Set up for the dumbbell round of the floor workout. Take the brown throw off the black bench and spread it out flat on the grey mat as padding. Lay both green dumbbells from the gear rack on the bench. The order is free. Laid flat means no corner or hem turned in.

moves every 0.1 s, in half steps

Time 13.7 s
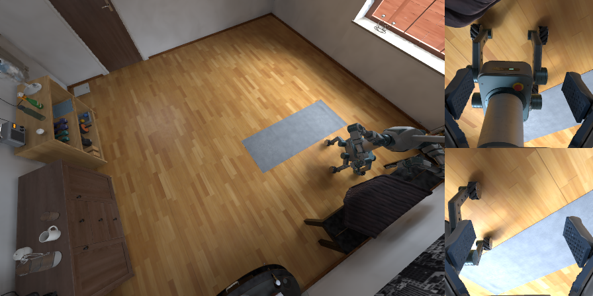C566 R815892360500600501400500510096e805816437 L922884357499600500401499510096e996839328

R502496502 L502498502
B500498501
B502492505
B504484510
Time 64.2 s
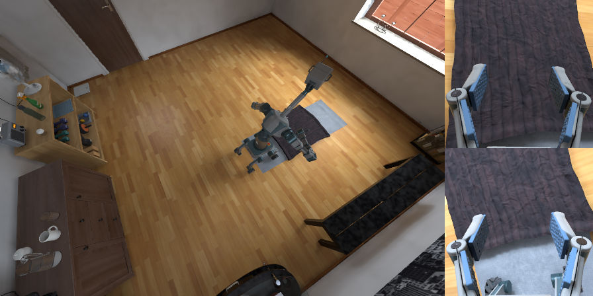C566 R740937493544582536528526407070e733899396 L710945570576561525541485410070e597915592

R487438547499480490500e526498552 L506404439485496519500
R489436547499482490500e526494554 L506404439483496517500
R489442543497484490500 L506412443485496515500
R491450537497484492497 L506424451487498513497
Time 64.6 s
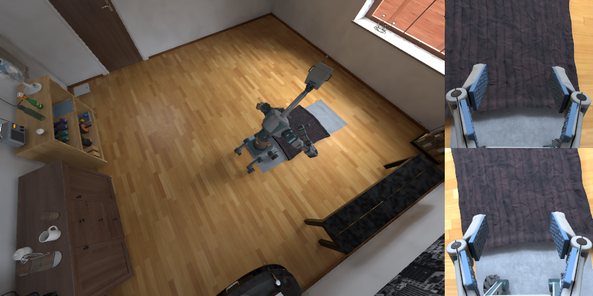C566 R738924503545579541542522412070e739898407 L710927557566573519546481413070e615918591

R492464527500488494500 L506440466491498511500e579500486
R495474518500492496500 L504458478494498506500
R497486508500496498500 L503476486496498504500
R498492502
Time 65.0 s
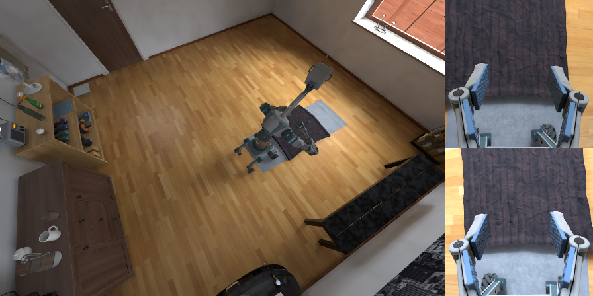C566 R737919507544578544548520415067e741896412 L711918552561577516548479415067e628918588

hold
hold
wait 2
R500498498 L500498498
hold
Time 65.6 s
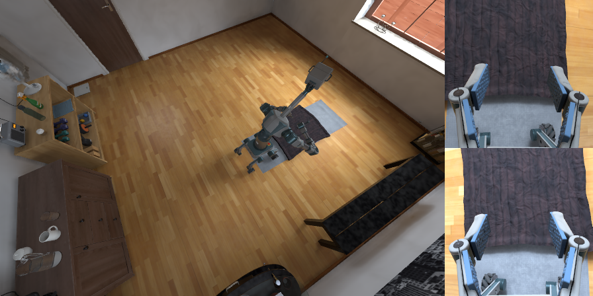C566 R737919507545578544548520415067e741896412 L711918551561578516548479415067e628918588

L500498498
hold
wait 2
B500503503
B499509510
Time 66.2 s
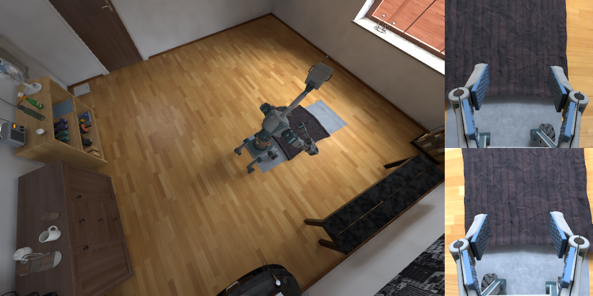C566 R737919508544578544549521415067e741896412 L711918552561578516549480415067e628919588

B497516519
R494496504 B495524528
B494531537
L496498504 B492537545
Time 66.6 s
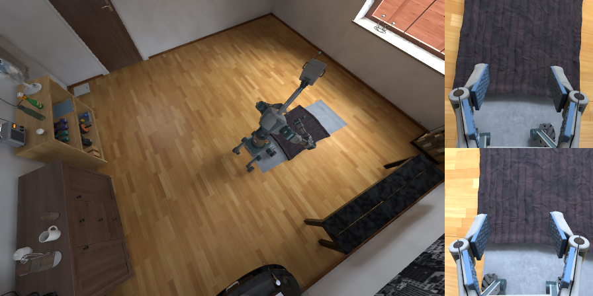C566 R725919528540578548557521420067e738897431 L695918570559578522557479420067e611918597

B491543552
B490548559
B488553565
B487557571
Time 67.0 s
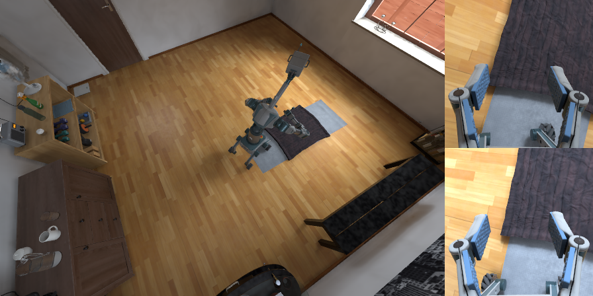C566 R696919564530578555570521432067e728897469 L659918599554578532570479432067e574918610

B486560575
B485563578
B484566581
B484567582
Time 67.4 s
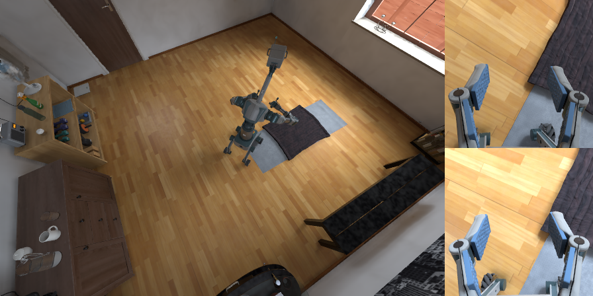C566 R650919601517578560584520450067e705897515 L606918627545578544584479450067e522918617

B484567583
B484567583
B484566581
B484564579
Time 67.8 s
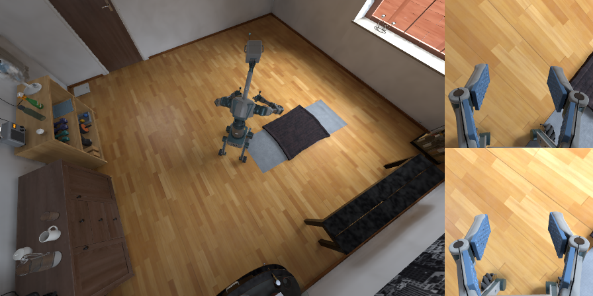C566 R595919627502578562594520472067e669897556 L546918641533578554594479472067e467919611

B485561576
B487557571
B488553566
B489549560
